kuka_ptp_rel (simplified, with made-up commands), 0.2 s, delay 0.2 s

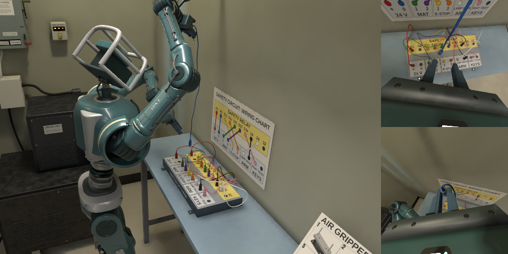R joints 139 12 -62 74 90 -93 43, 398 30 1595, 74 42 -53, 50 -87 1, 12. L joints 106 37 -92 141 69 -82 88, 365 62 1144, 54 -19 -82, -33 -94 0, 36. Torso joints 490. Base. Camera -130 -1184 1774, 37 83 -42, 92 -39 3

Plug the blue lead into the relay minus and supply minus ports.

R: GRIP(0.3)
